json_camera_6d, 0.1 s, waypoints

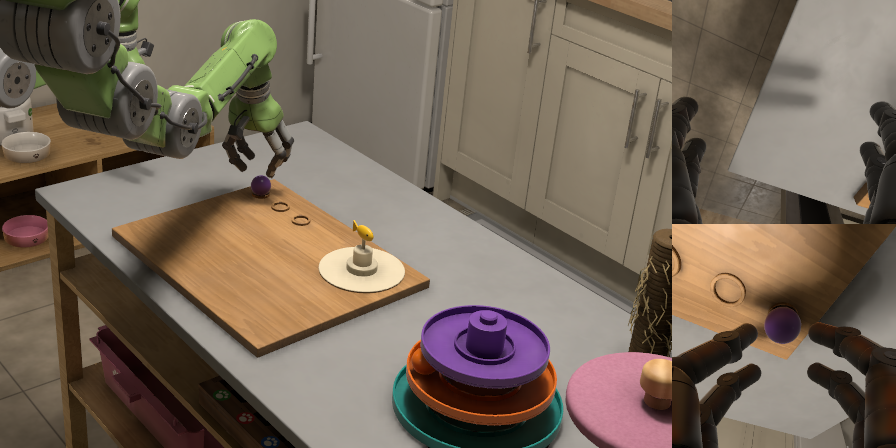R -139 -114 2050, 3 75 66, -94 -21 28, 38, tips 19 -27 147, 18 27 146, -18 27 146, -18 -28 147. L -402 -194 2121, -5 88 48, 87 28 -42, 126, tips 18 74 147, 18 -74 147, -18 -74 147, -18 74 147. Base. Camera 982, 5 -87 -48
{"right": {"position": [-0.139, -0.114, 2.050], "rotation": [-0.350, 0.628, -0.695, -0.936, -0.209, 0.282], "gripper": 0.038, "thumb": [0.019, -0.027, 0.147], "index": [0.018, 0.027, 0.146], "middle": [-0.018, 0.027, 0.146], "ring": [-0.018, -0.028, 0.147]}, "left": {"position": [-0.402, -0.194, 2.121], "rotation": [0.498, -0.394, 0.772, 0.866, 0.278, -0.416], "gripper": 0.126, "thumb": [0.018, 0.074, 0.147], "index": [0.018, -0.074, 0.147], "middle": [-0.018, -0.074, 0.147], "ring": [-0.018, 0.074, 0.147]}, "base": [0.000, 0.000, 0.000]}

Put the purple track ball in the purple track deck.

{"right": {"position": [-0.139, -0.089, 2.065], "rotation": [-0.349, 0.630, -0.693, -0.936, -0.208, 0.282], "gripper": 0.038, "thumb": [0.019, -0.027, 0.147], "index": [0.018, 0.027, 0.146], "middle": [-0.018, 0.025, 0.146], "ring": [-0.018, -0.028, 0.147]}, "left": {"position": [-0.401, -0.194, 2.120], "rotation": [0.499, -0.394, 0.772, 0.865, 0.282, -0.415], "gripper": 0.126, "thumb": [0.018, 0.074, 0.147], "index": [0.018, -0.074, 0.147], "middle": [-0.018, -0.074, 0.147], "ring": [-0.018, 0.074, 0.147]}, "base": [0.000, 0.000, 0.000]}
